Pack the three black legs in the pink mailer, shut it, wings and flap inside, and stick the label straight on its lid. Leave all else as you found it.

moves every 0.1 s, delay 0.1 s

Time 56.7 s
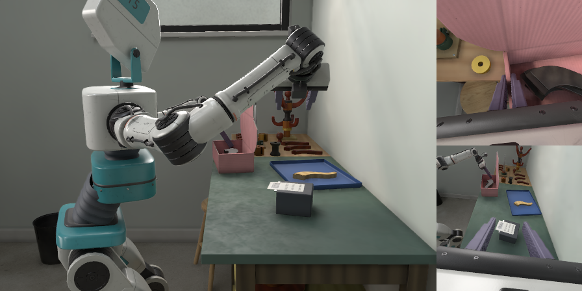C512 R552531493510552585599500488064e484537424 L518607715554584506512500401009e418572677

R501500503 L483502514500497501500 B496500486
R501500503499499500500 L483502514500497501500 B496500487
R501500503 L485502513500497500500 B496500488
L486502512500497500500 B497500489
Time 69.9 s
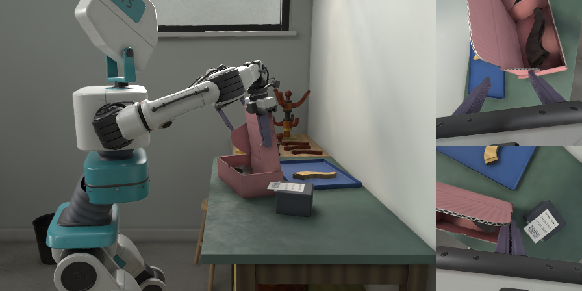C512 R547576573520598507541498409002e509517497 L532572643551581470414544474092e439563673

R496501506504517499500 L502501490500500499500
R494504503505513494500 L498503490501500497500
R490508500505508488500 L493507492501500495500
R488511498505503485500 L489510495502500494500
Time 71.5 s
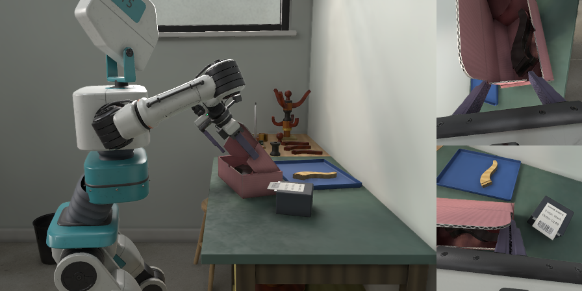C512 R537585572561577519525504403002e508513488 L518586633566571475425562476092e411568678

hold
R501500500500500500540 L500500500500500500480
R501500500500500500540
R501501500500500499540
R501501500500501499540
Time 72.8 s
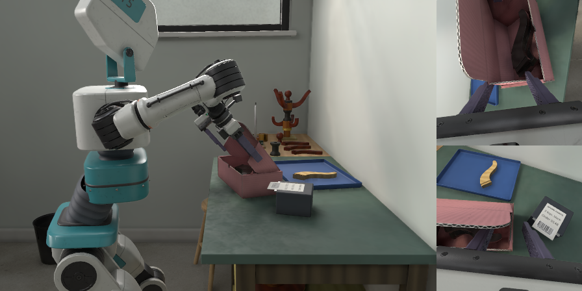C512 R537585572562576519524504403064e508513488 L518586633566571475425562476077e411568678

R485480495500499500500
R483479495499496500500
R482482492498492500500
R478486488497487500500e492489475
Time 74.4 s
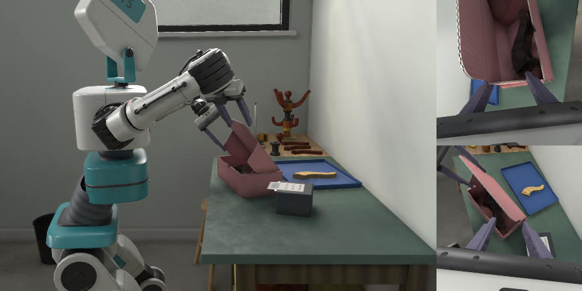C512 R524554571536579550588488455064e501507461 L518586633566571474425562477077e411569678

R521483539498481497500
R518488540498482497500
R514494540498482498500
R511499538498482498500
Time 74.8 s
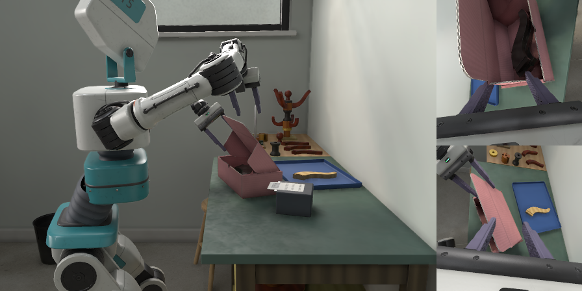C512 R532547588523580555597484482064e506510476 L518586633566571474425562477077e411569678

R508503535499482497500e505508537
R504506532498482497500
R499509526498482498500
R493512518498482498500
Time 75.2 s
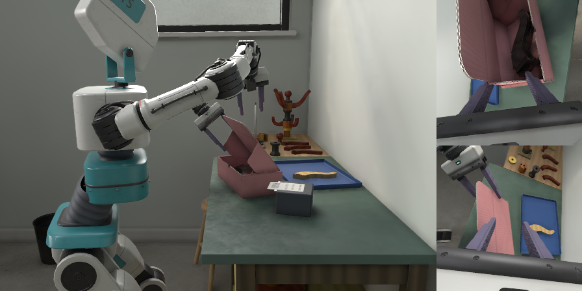C512 R534549603509582557598482510064e508514494 L518586633566571474425562477077e411569678

R488514509498485498500
R484515501499490499500
R482516496500495500500
R482518494 L500501500
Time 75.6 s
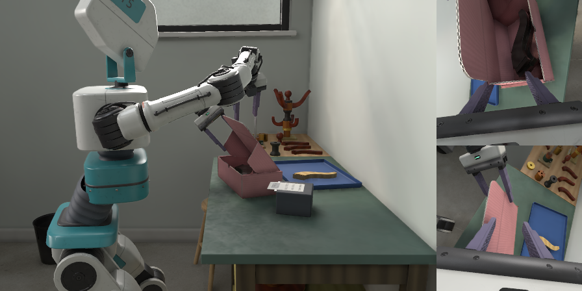C512 R528555606499583556594481530064e509519500 L518586633566571474425562477077e411569678

R483522494e503504486
R486526495499500500500
R492530497
R498532498
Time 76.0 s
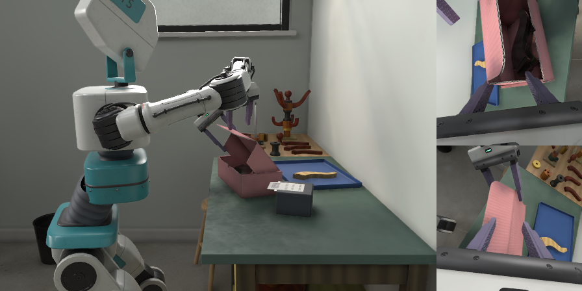C512 R522564604500583556593480529063e511521494 L518586633567570474426563477077e410569678

R505531500 L500499500500499502500
R511529502
R516526504 L500500501
R520521506e501509510
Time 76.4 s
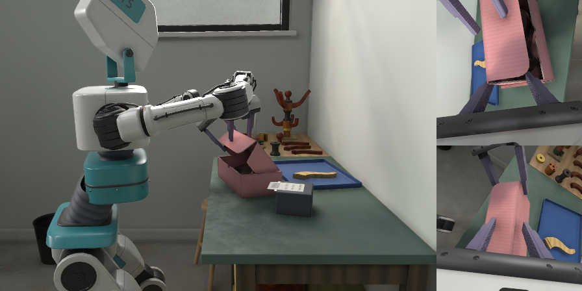C512 R524575605499583556594481530064e513527493 L518586633566570474425562477077e410569678

R518515505
R510509502
hold
hold
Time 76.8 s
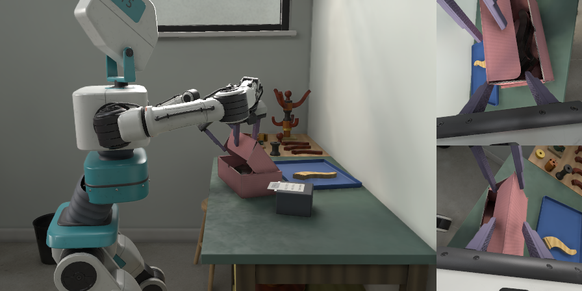C512 R529579606498583556594482530064e513530496 L518586633566570474425562477077e411568678

hold
hold
hold
L500501501
hold
hold
R503502500500500499474
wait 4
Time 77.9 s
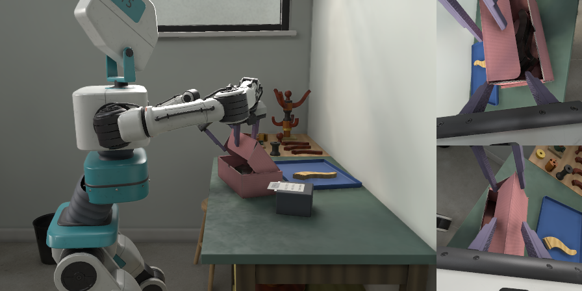C512 R529580607499583556593481530042e513531496 L519586633566571475425562476077e411568678

R502501499499501500496
hold
hold
L499501500500501500515
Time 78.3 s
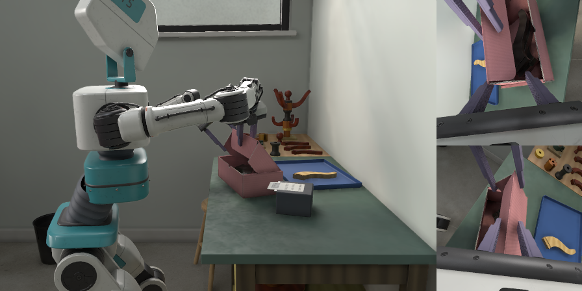C512 R530579607499583556593481530039e513530496 L519586633566571475425562476077e411568678

hold
R501501499500500500496
R501501499499500500509
hold
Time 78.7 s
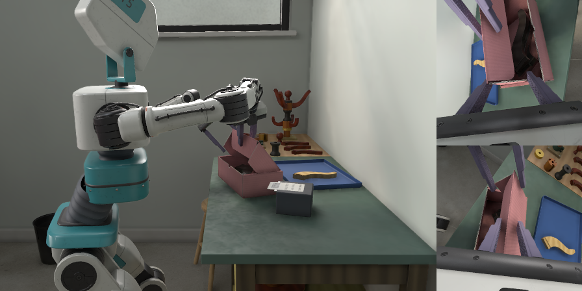C512 R530579607499583556593480530037e513530496 L518586633566571475425562477092e410568678

hold
hold
R500500500500500500500 L500500500
hold
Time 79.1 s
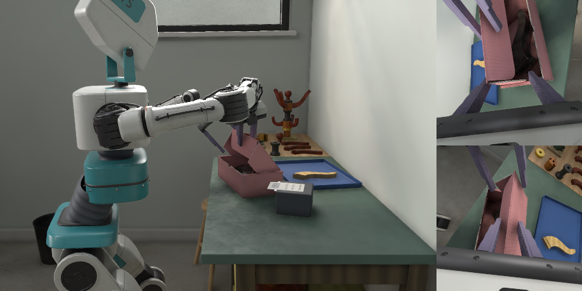C512 R530579607499583555593481530039e513530496 L518586633566571474425562477092e410568678

hold
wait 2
R501501500 L501500499
L501500501
R501502500 L497501510500499501500
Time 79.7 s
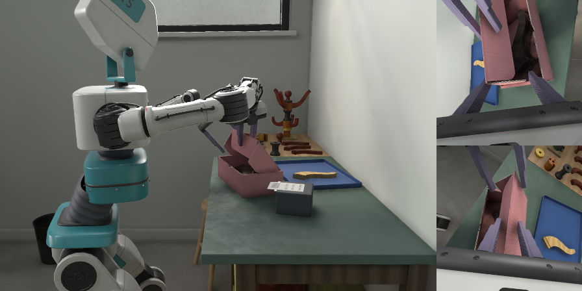C512 R530579607499583556593481530039e513530496 L518586633566571474425562477092e410568678

L493500518
L489499517499499503500
L486498512498499506500
R498506499501500495500 L482497502497499510500
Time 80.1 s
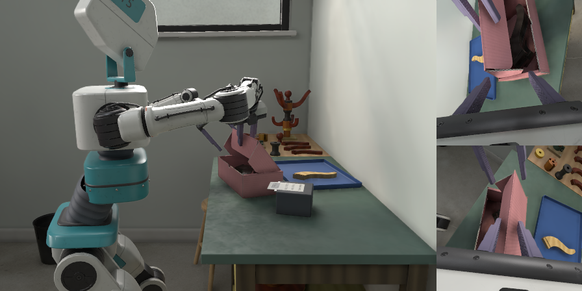C512 R530579607499583556593481530039e513530496 L515586639564573475423559475092e406564679

R495510498503501489500 L481496492496500512500
R493515496505501485500 L489498480497500511500
R492518496505500483500 L499501470498500509500
R492520496505500482500 L507502464498500507500
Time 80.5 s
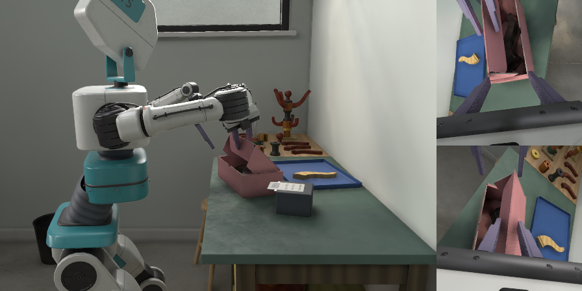C512 R527583606514579560589463528039e513529491 L509585634552581472415545472092e409563680

R491520497505499483500 L509504460498501506500
R492518498505499486500 L508506464498500505500
R494515498504499489500 L506508468498500504500
L502511477499500503500
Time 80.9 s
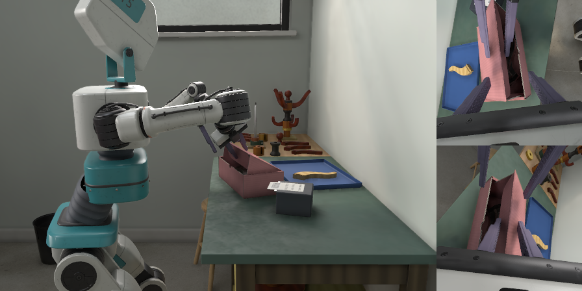C512 R524590604534566567575438523039e514532486 L512587616544584469411536471092e430571674

R498504500500500499500 L498513486499500502500
L497509494
hold
hold
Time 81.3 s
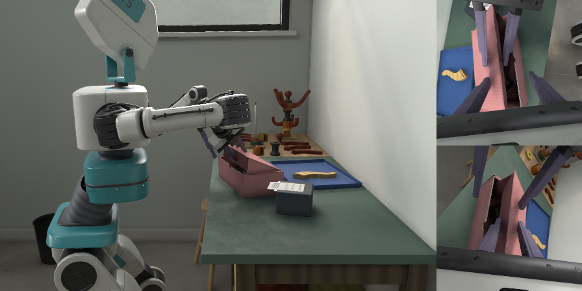C512 R524591604535566567574437523040e514533487 L511591613543584468411535470092e431573673

hold
R500501500500500500524
hold
hold
hold
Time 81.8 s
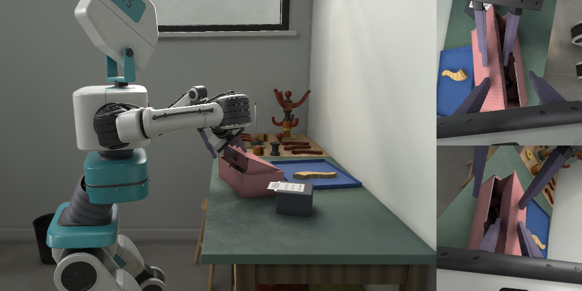C512 R524591604535566567574437523043e514533487 L511591613543584468411535470092e431573673

L500501500
hold
R497496499500500500500
R490488497e498488499
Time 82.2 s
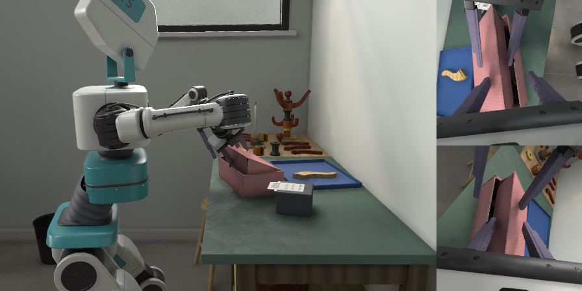C512 R523591604534566567575438523064e514533486 L511591613543584468411534470092e431573673

R486477496 L500503500
R485468495 L499506501
R493471489501501498500 L498511501
R510483478504503494500 L497515500
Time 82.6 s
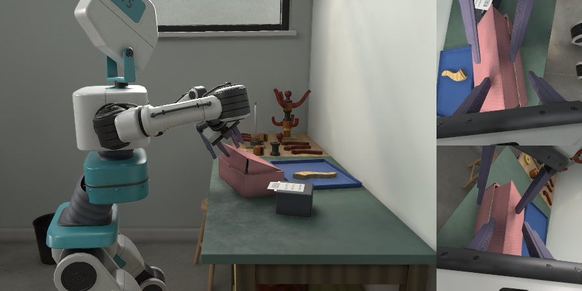C512 R518582603534566567574437523064e513526485 L511591613543584468411535470092e430573673

R524496469506505491500 L496519499
R530506464506506490500 L497520499
R531509462505508490500 L498518499
R530507459504511490500e494519467 L499516500
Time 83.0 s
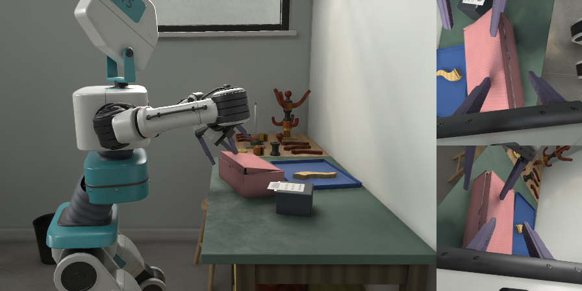C512 R528579588548554569566426512064e511533467 L510599612543584468411535470092e425575673

R527505458503512489500e493517471 L499512500
R523505459502513489500e493517478
R518510460501515490500e496517485 L500496500
R511516461499516492500 L500483500
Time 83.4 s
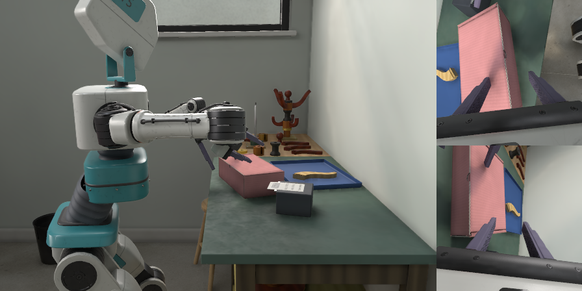C512 R537581572566544562556417499064e509538458 L510602612544584468411535470092e424576673

R503521463497516494500 L502473502499499501500
R496529466496516496500 L505472505496495504500
R493528473496515497500 L510476510493491506500
R493523480496512498500 L514485516492489507500
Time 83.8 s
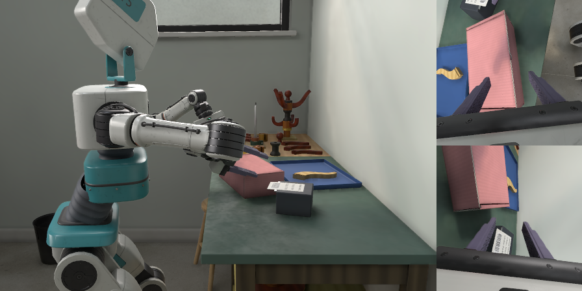C512 R539591556582538543546412489064e508548458 L510593613542585467411531467092e429573673

R494515487497508499500 L517490519491488507500
R498507494498504500500 L518489519490488506500
R500502499 L517488520491487506500
L517489520491487506500
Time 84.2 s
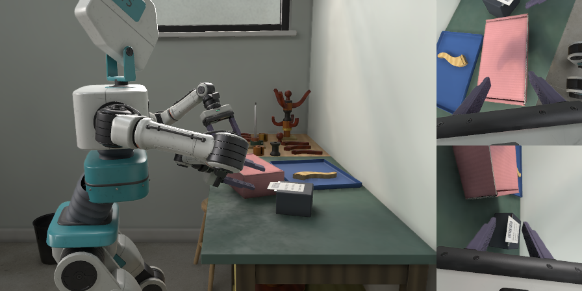C512 R537598549587538531543411487064e510554463 L517587621539584462416516448092e433571672

L516492518491489505500
L514495515493491504500
L509497510496494503500
L504499504499497501500
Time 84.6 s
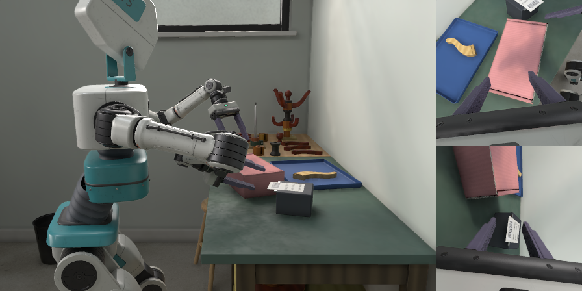C512 R537598550587538530543411488064e510554463 L525583629539582458426500433092e438569671

hold
L500500500
hold
hold
hold
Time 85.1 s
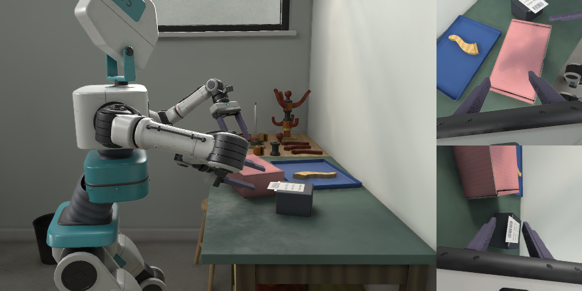C512 R537598550587538530543411488064e510554463 L525583630539582458427500432092e438569671

L500499499
hold
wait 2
R510502498500500500476e499496496
R519504495e498492487
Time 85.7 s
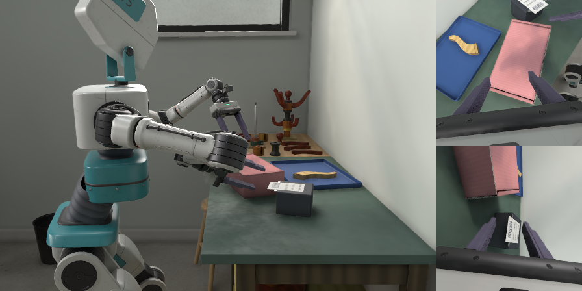C512 R537598550587538530543411488064e510553462 L525583629539582458427500432092e438569671

R520504494
R516503495
R515502496
R514502496
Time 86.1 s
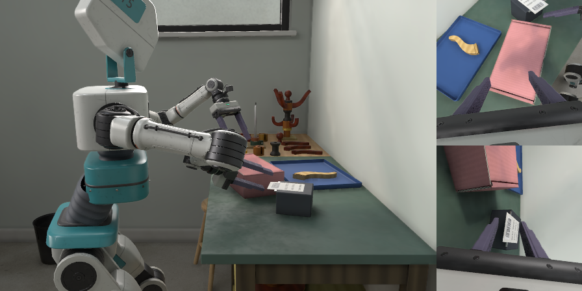C512 R546599547587538530543411488040e508552458 L525583629539582458427500432092e438569671

R509501498
hold
hold
hold
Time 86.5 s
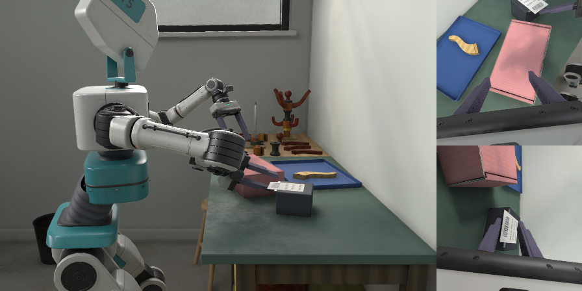C512 R549600546587538530543411488040e508551457 L525583629539582458427500432092e438570671

R500500500500500500460 L500500500500500500460
L500500500500500500460
L500500500500500500460
L500500500500500500460
L500500500500500500460
L500500500500500500476
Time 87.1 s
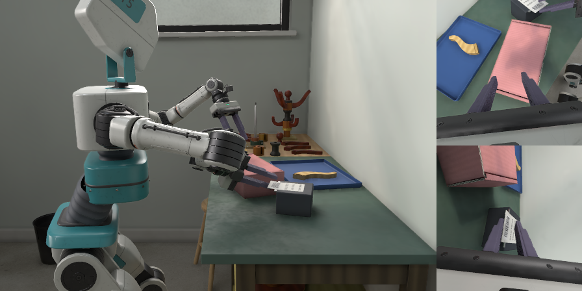C512 R549600546587538530543411488017e508551457 L525583629539582458427500432051e438570671

hold
hold
R499497500
R497491501
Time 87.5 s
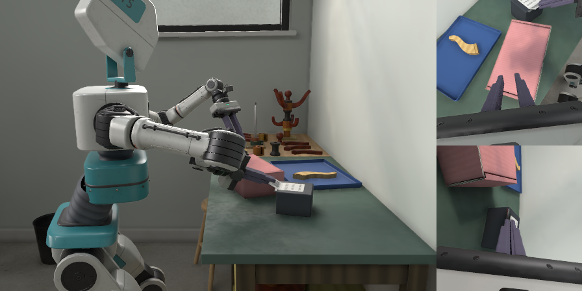C512 R549599546587538530543411488000e508551456 L525583629539582458427500432027e438570671

R495484501
R493480501e501489500
R494477501e501487501
R492476503e502486503 Le501501499
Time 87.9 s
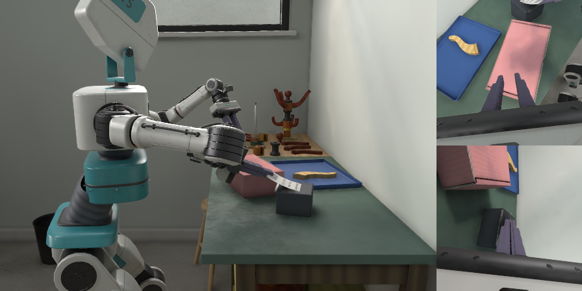C512 R546591547587538531544411488000e508547456 L525583629539582458427500432027e438569671

R490475511499497500500e504484508
R490477526496493501500
R491480539495490502500
R491487547495488502500
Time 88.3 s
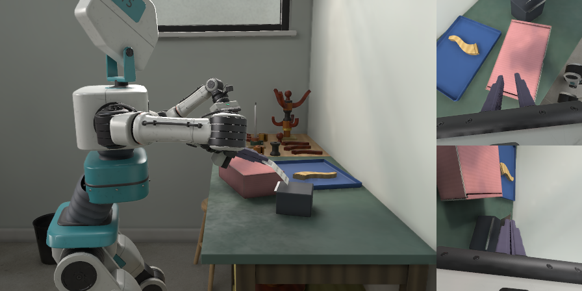C512 R543582555585540535545411494000e509541460 L525583629539582458427500432027e438570671

R491491551496487501500e508487528
R489492552498486501500e506490527
R485491550500484501500e503493522
R480491546502483500500e502496515
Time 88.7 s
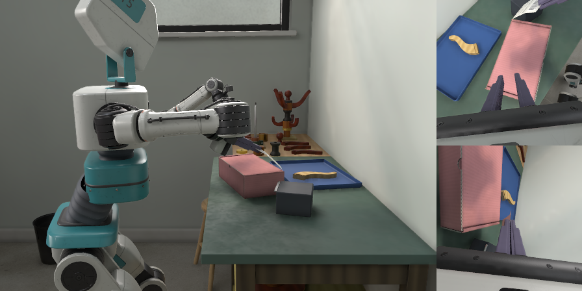C512 R537577579573544551547412509000e513535475 L525583629539582458427500432027e438570671

R478492545504483498500e502500514
R478493548506484497500
R481500543506487498500
R486508531505489498500
